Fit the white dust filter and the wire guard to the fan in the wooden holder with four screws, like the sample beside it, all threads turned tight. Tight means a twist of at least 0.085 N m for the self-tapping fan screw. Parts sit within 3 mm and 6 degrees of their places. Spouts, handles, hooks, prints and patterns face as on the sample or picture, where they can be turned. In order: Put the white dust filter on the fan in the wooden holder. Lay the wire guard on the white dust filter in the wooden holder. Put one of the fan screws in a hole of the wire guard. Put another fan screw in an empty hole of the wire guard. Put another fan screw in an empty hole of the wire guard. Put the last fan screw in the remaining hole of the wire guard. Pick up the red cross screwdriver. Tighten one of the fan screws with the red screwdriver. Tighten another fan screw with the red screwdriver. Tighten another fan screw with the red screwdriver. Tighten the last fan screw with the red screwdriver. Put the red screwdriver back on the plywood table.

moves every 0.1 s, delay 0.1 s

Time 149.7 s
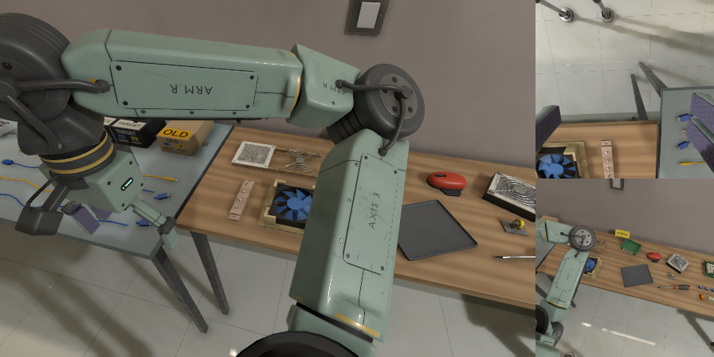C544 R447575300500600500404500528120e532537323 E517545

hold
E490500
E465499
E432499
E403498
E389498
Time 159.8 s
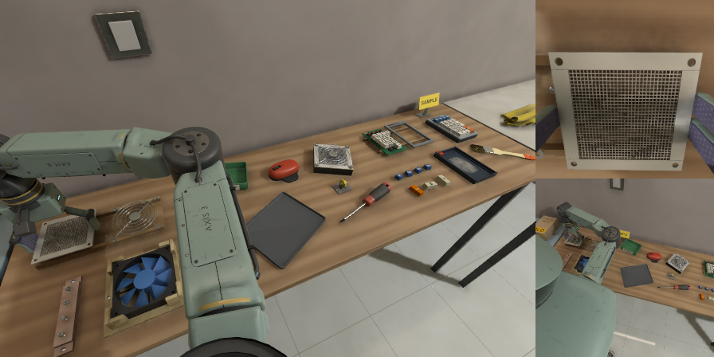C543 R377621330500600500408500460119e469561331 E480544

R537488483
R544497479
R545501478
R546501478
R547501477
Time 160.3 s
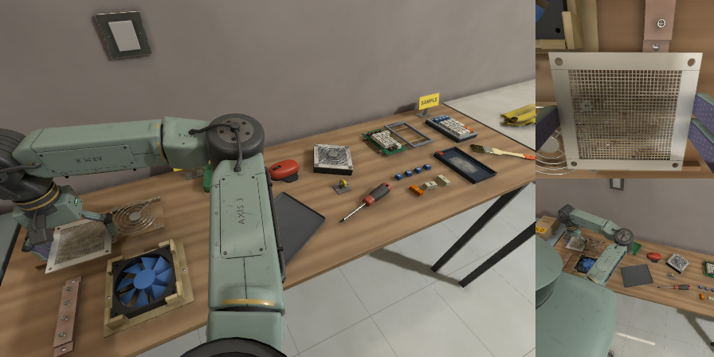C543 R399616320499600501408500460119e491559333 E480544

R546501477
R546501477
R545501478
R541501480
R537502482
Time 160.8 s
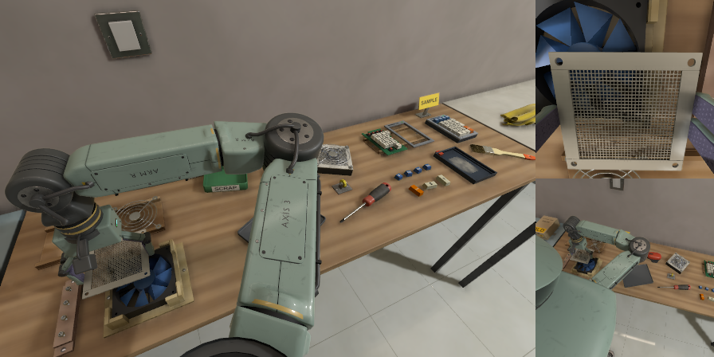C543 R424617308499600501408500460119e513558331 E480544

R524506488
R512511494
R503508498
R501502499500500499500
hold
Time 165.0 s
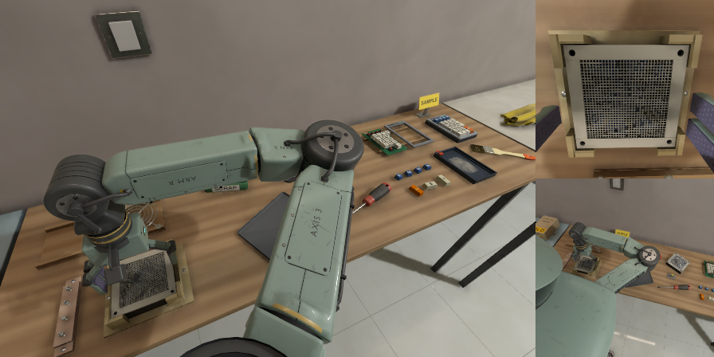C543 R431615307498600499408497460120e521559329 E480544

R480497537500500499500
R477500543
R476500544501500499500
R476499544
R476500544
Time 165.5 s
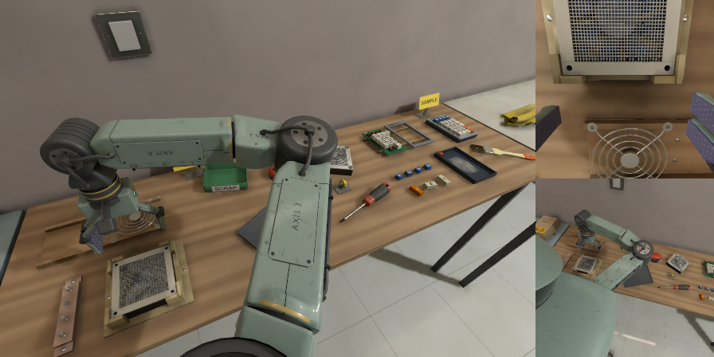C543 R419613329499600499408499460120e510559332 E480544

R478503542501500500500
R481507536
R488511525502500500500
R493513516
R497508507
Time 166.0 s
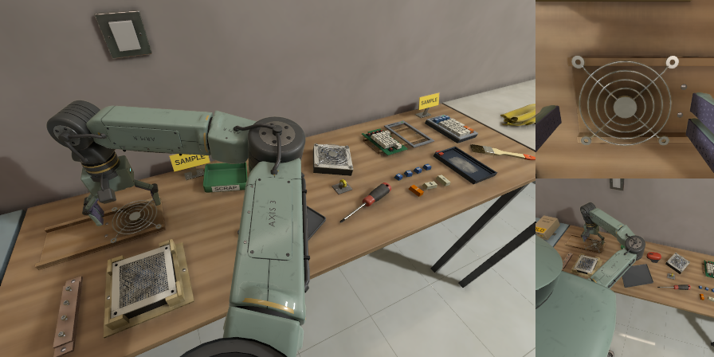C543 R410618346500600499408500460120e500561333 E480544

hold
hold
hold
hold
R499507500
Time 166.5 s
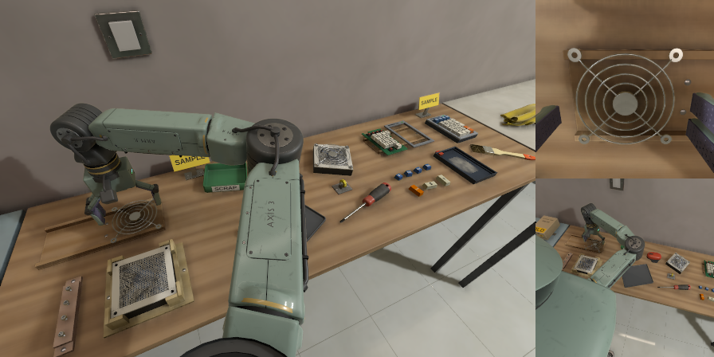C543 R410618346500600500408500460120e500562333 E480544

R499514500
R500515500
R500511500
R500507500
hold
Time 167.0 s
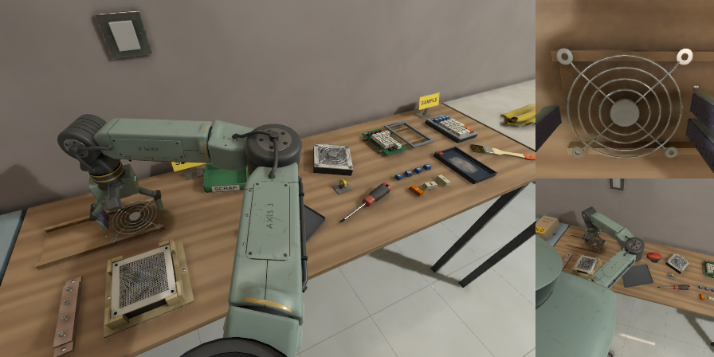C543 R410625346500600500408500460120e500565334 E480544

hold
hold
R500500500500500500486
hold
hold
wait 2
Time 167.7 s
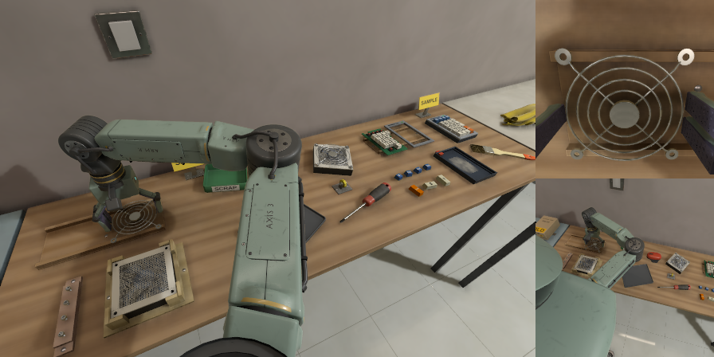C543 R410625346500600500408500460108e500565334 E480544

R500500500500500500496
hold
hold
R500494500
R500484499
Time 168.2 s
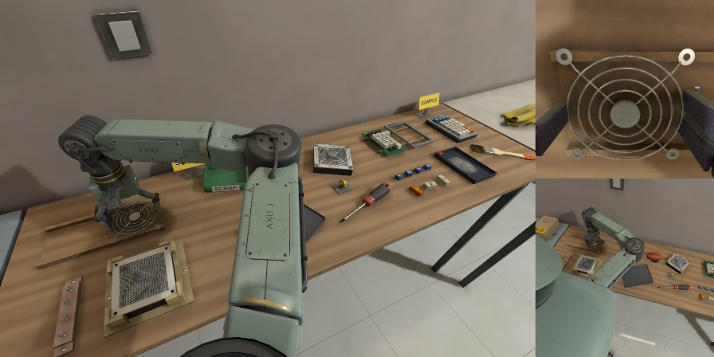C543 R410624346500600500408500460108e500564334 E480544

R503476494
R508474485
R514479474
R519491464e518498497
R522498458499500499500e522500496
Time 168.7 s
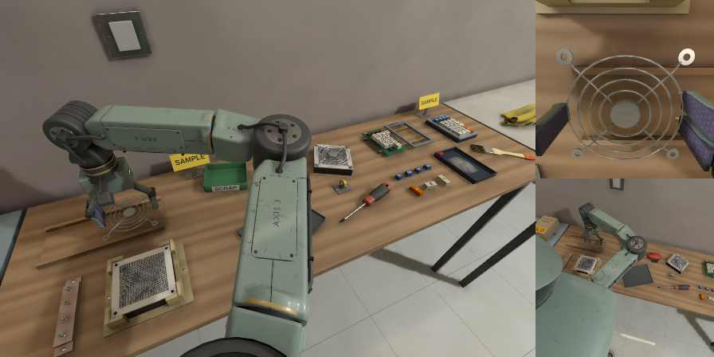C543 R414613338499600501408500460108e506559332 E480544

R522501457e521500496
R523501456
R522500457
R521501459
R518501464
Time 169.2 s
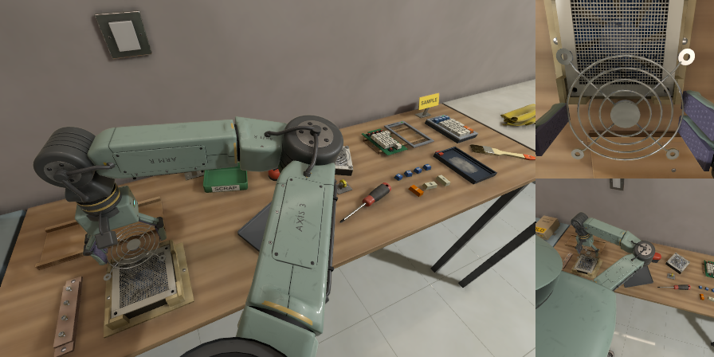C543 R427613314500600501408500460108e517558330 E480544

R514504473
R508509485
R503510494
R501505498
hold
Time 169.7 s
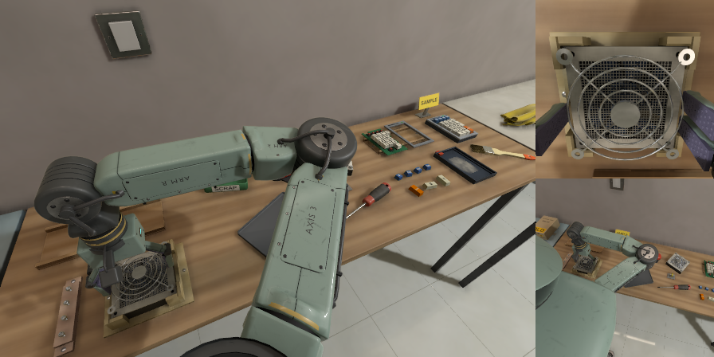C543 R432617304500600500408500460108e519559329 E480544

hold
hold
R500501501
R500503501
R500504500
R500504500
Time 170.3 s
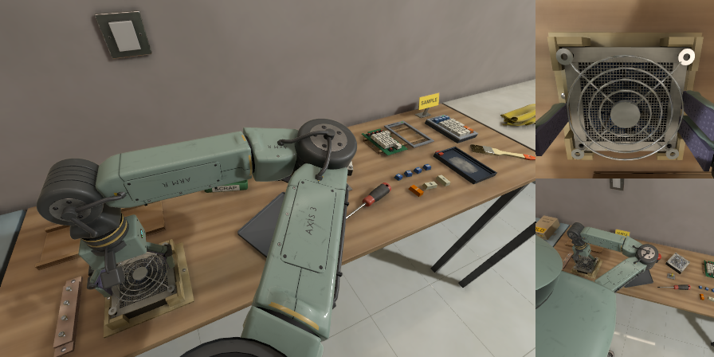C543 R432617305500600500408500460108e519559329 E480544

R500504500
R500505500
R499504500
R499503500
hold
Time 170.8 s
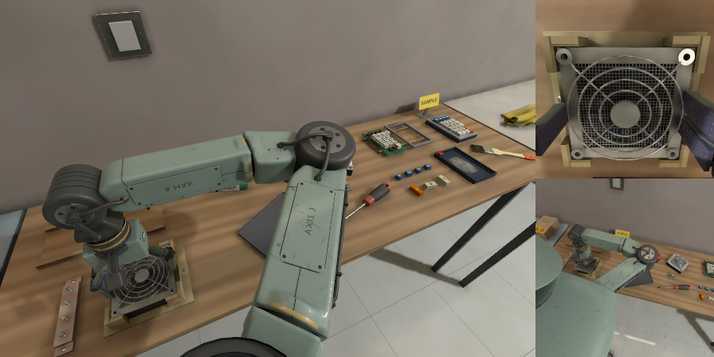C543 R432620305500600500408500460108e519560329 E480544

hold
R500501500500500500510
hold
hold
hold
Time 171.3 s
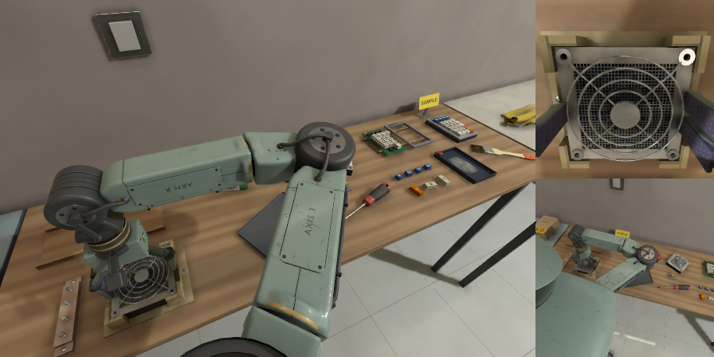C543 R432620305500600500408500460116e519561329 E480544

hold
hold
R498489500
R493479499500500500460
R479481498500500500460
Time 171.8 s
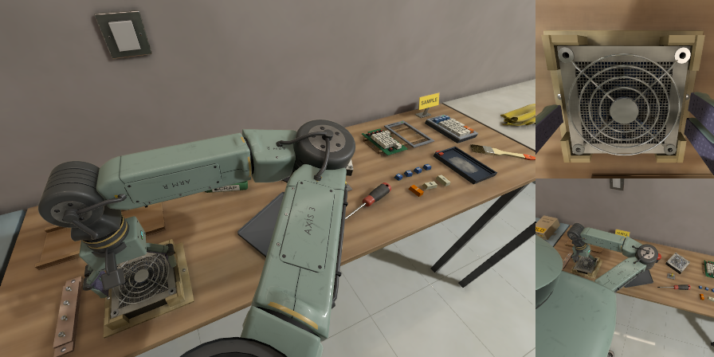C543 R431615304500600500408500460118e518558330 E480544

R464488498500500500460
R455494498500500500460
R452498497500500500460
R452500497500500500460
R452500497500500501460
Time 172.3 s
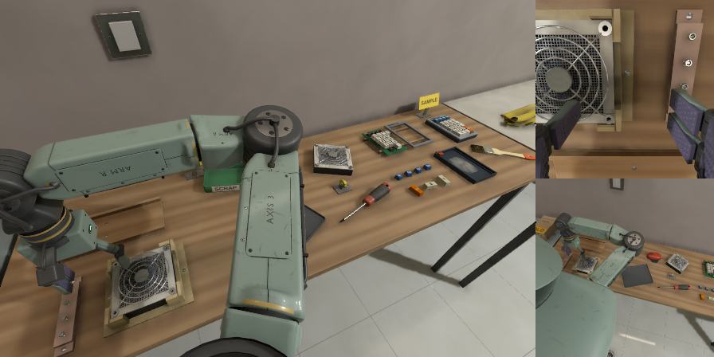C543 R407612303501600499408501460080e492555333 E480544

R460502497501500501460
R469505498501500501460
R481510499500500501460
R493513500500500501464
R499509501
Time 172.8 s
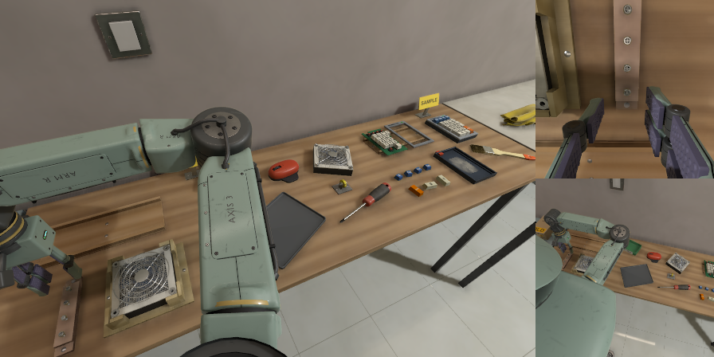C543 R393616301500600500408500460035e478556332 E480544

hold
R500500500
hold
hold
hold
R500505499
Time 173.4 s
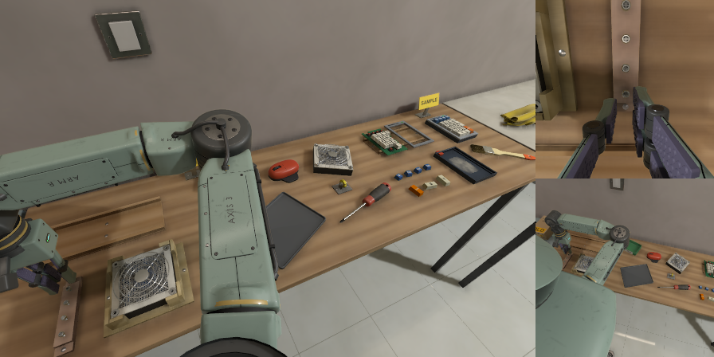C543 R393617302500600500408500460017e478557332 E480544

R500510499
R500511499
R500509499
R500505499
hold
